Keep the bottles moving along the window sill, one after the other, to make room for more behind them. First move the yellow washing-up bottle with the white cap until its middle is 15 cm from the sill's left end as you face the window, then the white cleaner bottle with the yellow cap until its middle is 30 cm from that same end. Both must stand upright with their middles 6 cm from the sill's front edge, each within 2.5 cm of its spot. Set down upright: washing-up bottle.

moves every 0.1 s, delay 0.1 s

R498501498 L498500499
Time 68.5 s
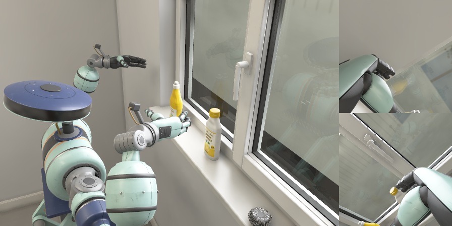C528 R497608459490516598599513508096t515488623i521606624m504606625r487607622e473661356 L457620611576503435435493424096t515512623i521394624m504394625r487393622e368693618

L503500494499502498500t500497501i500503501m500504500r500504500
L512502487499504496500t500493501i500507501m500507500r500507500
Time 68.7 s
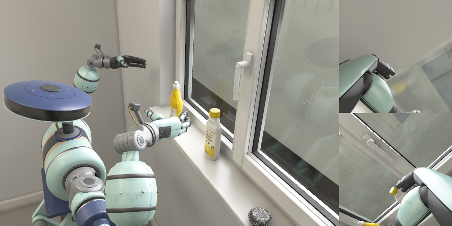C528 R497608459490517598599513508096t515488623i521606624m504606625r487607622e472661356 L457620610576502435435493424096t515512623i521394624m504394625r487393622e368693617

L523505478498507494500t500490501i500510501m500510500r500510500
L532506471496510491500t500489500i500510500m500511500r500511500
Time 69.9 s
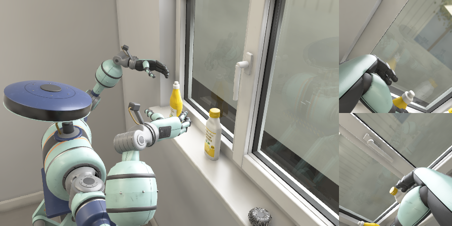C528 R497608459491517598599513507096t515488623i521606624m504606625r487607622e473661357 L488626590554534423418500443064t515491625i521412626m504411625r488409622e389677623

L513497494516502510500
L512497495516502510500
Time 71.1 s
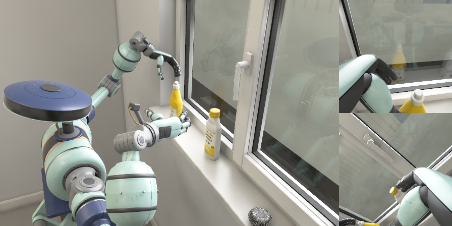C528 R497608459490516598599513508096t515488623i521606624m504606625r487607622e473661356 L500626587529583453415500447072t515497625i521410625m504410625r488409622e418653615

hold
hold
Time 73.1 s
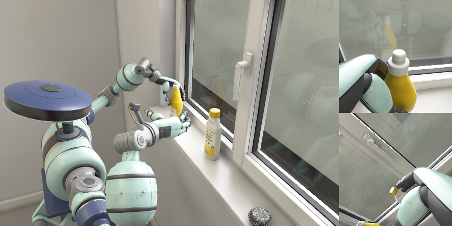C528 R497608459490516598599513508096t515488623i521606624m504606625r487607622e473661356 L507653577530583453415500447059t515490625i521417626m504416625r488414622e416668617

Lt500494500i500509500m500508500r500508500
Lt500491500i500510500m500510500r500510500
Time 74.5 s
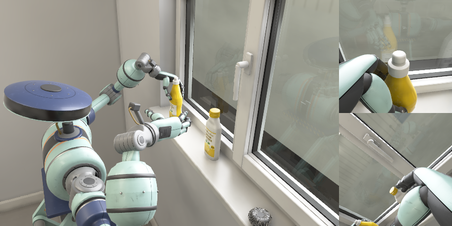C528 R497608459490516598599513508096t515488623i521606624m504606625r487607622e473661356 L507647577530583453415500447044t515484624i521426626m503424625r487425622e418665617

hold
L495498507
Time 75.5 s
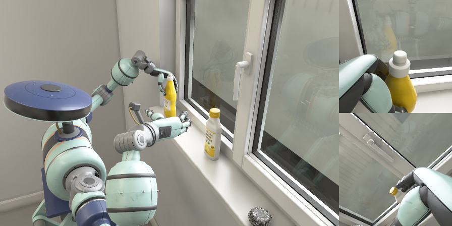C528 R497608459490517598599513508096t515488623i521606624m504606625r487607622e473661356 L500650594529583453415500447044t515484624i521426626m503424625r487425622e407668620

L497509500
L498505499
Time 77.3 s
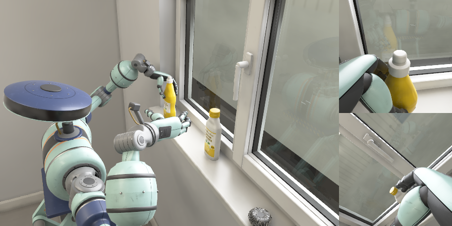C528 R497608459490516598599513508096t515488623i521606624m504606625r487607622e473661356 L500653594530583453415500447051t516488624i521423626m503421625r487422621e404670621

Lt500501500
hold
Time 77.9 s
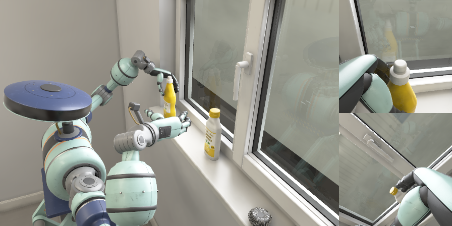C528 R497608459490517598599513508096t515488623i521606624m504606625r487607622e473661356 L500648594529583453415500447066t515494624i521413626m503413625r487413622e406668621

L502450492t500502500
L505454485
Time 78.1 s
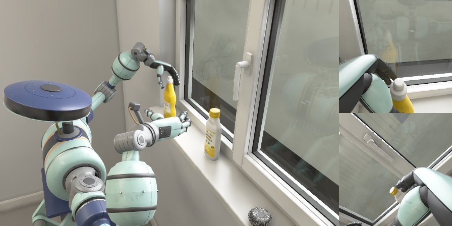C528 R497608459490517598599513508096t515488623i521606624m504606625r487607622e473661356 L500637594529583452415500447071t515496624i521410626m503411625r487409622e411663619

L511466474
L517479463499500499500
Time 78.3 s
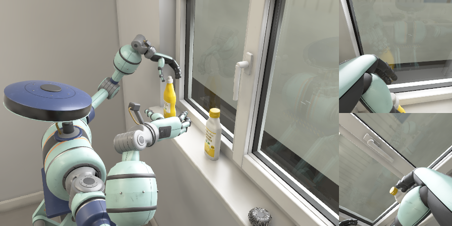C528 R497608459490516598599513508096t515488623i521606624m504606625r487607622e473661356 L502628590529583452415500447071t515496624i521410626m503410625r487409622e417656616

L521491455
L523496452499501499500e532491480
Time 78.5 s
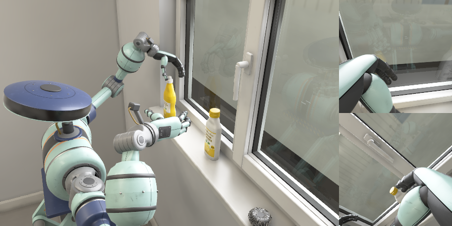C528 R497608459490516598599513508096t515488623i521606624m504606625r487607622e473661356 L506625581530582452415500448071t515496624i521410626m503410625r487409622e423652613

L523499450
L522499451499501499500
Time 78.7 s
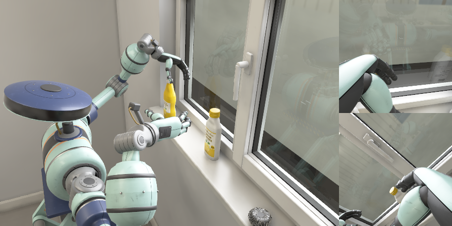C528 R497608459490517598599513507096t515488623i521606624m504606625r487607622e473661356 L512624571529582451414500448071t515496624i521410626m503410625r487409622e429650609

L522499450
L523499451499501499500
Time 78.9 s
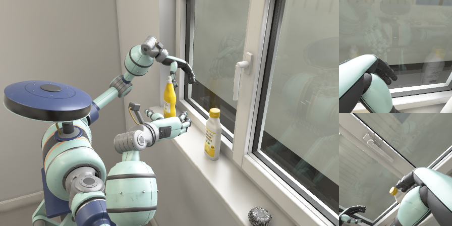C528 R497608459490517598599513507096t515488623i521606624m504606625r487607622e473661357 L517624560529582450414500449071t515496624i521410626m503410625r487409622e435648605

L523499451
L523500451499500499500
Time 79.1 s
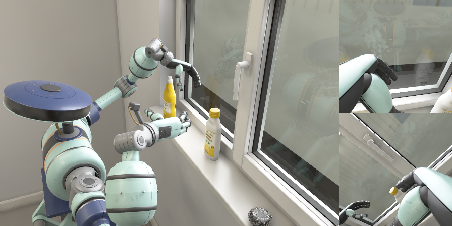C528 R497608458490516598599513507096t515488623i521606624m504606625r487607622e473661357 L522624550529581450414500449071t515496624i521410626m503410625r487409622e441646599

L522499452499500499500
L520499456499500499500e522494470
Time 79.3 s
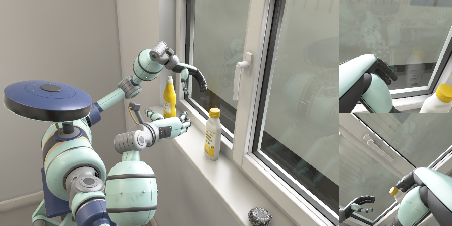C528 R497608459490517598599513507096t515488623i521606624m504606625r487607622e473661357 L528624539529581449414500449071t515496624i521410626m503410625r487409622e447644592

L515499464499501499500e517495475
L510499475
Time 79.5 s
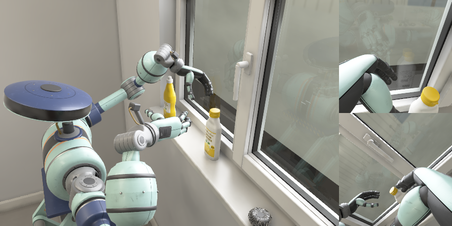C528 R497608458490516598599513508096t515488623i521606624m504606625r487607622e472661356 L532624530529581449414500450071t515496624i521410626m503410625r487409622e452642586

L505499487
L500499496
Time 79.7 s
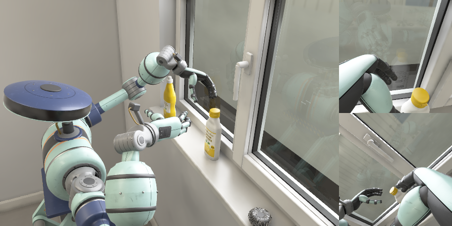C528 R497608458490516598599513508096t515488623i521606624m504606625r487607622e472661356 L534624525529581448413500450071t515496624i521410626m503410625r487409622e454641582

L498499499
hold
hold
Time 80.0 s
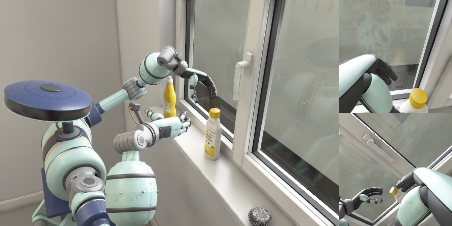C528 R497608459490517598599513508096t515488623i521606624m504606625r487607622e472661356 L535624525530580448413500450071t515496624i521410626m503410625r487409622e454641581

hold
L502509495
L505521491
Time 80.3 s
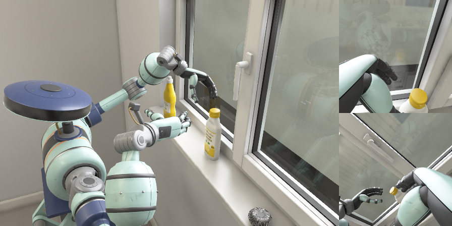C528 R497608459490516598599513508096t515488623i521606624m504606625r487607622e472661356 L535624525530580448413500450071t515496624i521410626m503410625r487409622e454641581

L509532486
L512539482t500498500i500501500m501502500r501502500
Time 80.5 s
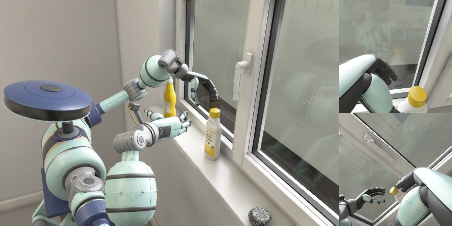C528 R497607459490516598599513508096t515488623i521606624m504606625r487607622e472661356 L536628523530580448413500450071t515496624i521410626m503410625r487409622e456643581

L511540480499501500500t500495500i500504500m501504500r501505500
L509536481m500504500
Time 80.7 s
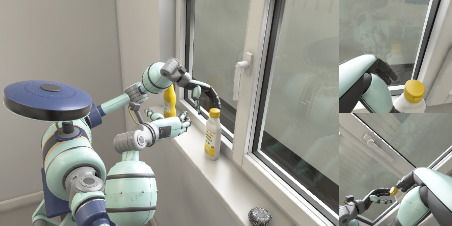C528 R497608459490517598599513508096t515488623i521606624m504606625r487607622e472661356 L539637519530580448413500450071t515496624i521410626m504411625r487409622e457648580

L506529485t500499500i500499500m499500500
L503520490t500494500i500502500m500502500e504512496
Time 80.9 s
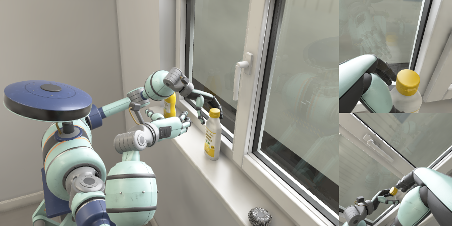C528 R497608459490516598599513508096t515488623i521606624m504606625r487607622e472661356 L542645515529580447413499451064t515493624i521413626m504414625r488413622e459654579

L500510494t500499500i500501500m500501500
L499502498t500497500i500501500
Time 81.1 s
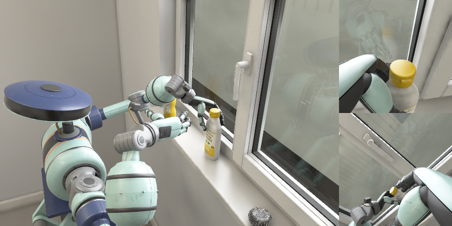C528 R497608458490517598599513507096t515488623i521606624m504606625r487607622e473661357 L543650513529580447413500451064t515492624i521412626m504413625r488414622e460656579

Lt500502500i500501500
Lt500499500m500502500r500502500
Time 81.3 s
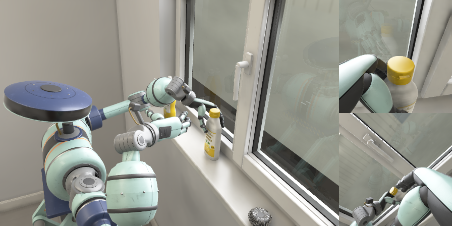C528 R497608459490516598599513508096t515488623i521606624m504606625r487607622e473661357 L543651513529580447413500451061t515490624i521414626m504415625r488414622e460656579

Lt500495500i500504500m500505500r500505500
Lt500492500i500507500m500509500r500508500
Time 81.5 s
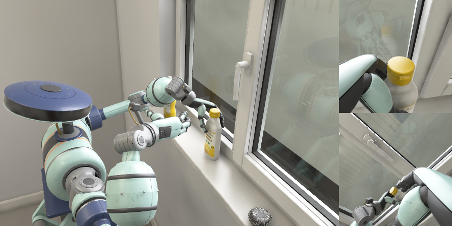C528 R497608459490516598599513508096t515488623i521606624m504606625r487607622e473661357 L543651513529580447413500451060t515490624i521414626m504416625r488415622e460656579

Lt500489500i500510500m500510500r500510500
Lt500489500i500511500m500511500r500511500
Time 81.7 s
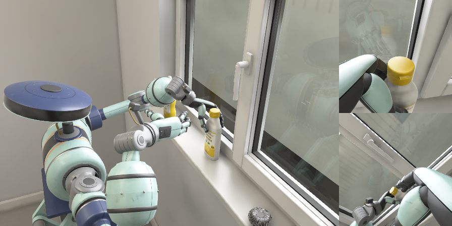C528 R497608459490516598599513508096t515488623i521606624m504606625r487607622e473661357 L543651513529580447413500451050t515485624i521419626m504421625r488420622e460656579

Lt500490500i500511500r500511500
Lt500503500i500511500m500499500r500505500
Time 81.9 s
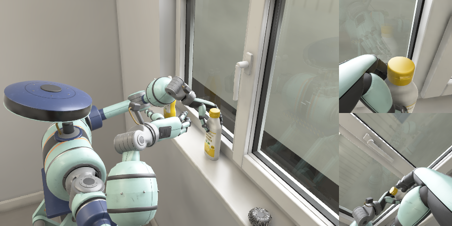C528 R497608459490516598599513508096t515488623i521606624m504606625r487607622e473661357 L543651513529580447413500451042t515482625i521425626m504425626r488426622e460656579

Lt500492498i500504499m500502499r500501500
Lt501481496i500506498m500504498r500502499
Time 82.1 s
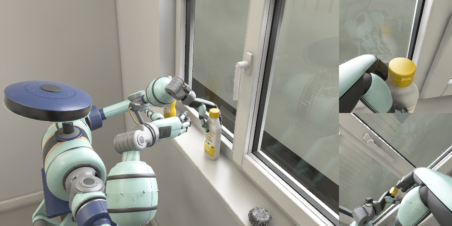C528 R497608459490517598599513508096t515488623i521606624m504606625r487607622e473661357 L543651513529580447413500451043t515485625i521429626m504425626r488428622e460656579

Lt502471493i500508497m500508498r500502499
L498498499t501475494i500511497
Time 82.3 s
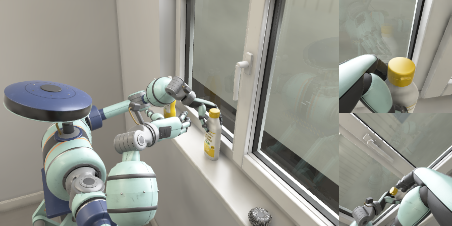C528 R497608458490516598599513508096t515488623i521606624m504606625r487607622e473661357 L543651513529580447413500451041t515482624i521427626m504426625r488427622e460656579

L498492500t501475494i499513497m501509498
L499486500
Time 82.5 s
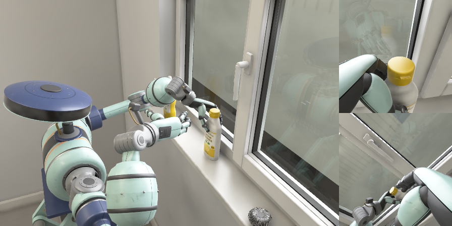C528 R497608458490516598599513508096t515488623i521606624m504606625r487607622e473661357 L543651513529580448413499451040t516481624i521427625m504426625r488427622e460656578

L498482499500500499500
L496482499
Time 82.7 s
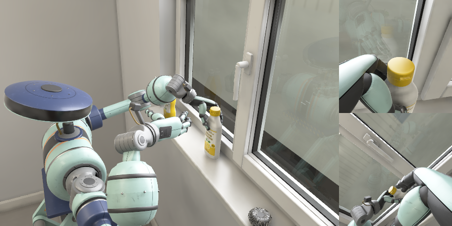C528 R497608459490517598599513508096t515488623i521606624m504606625r487607622e473661357 L544648513529580448413499451040t515481624i520427625m504426626r487427622e460655578

L496487499
hold
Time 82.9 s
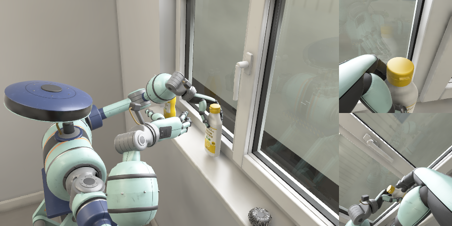C528 R497608458490516598599513508096t515488623i521606624m504606625r487607622e473661357 L543645513529580448413500451040t515481624i520427625m504426626r487427622e460653577

hold
hold
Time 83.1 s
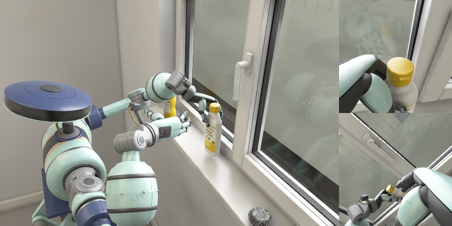C528 R497608458490516598599513508096t515488623i521606624m504606625r487607622e473661357 L543645513529580448413500451040t515481624i520427625m504426626r487427622e460652577

L492497509
L486497519
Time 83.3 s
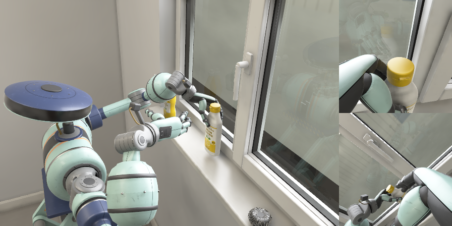C528 R497608459490516598599513508096t515488623i521606624m504606625r487607622e473661357 L543645513529580448413500451040t515481624i520427625m504426626r487427622e460652577

L479497530
L474497538
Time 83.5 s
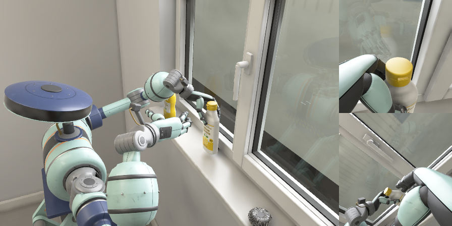C528 R497608458490516598599513508096t515488623i521606624m504606625r487607622e473661357 L540645518530580448413500451040t515481624i520427625m504426626r487427622e458653580

L472498542
L472498543e475510532
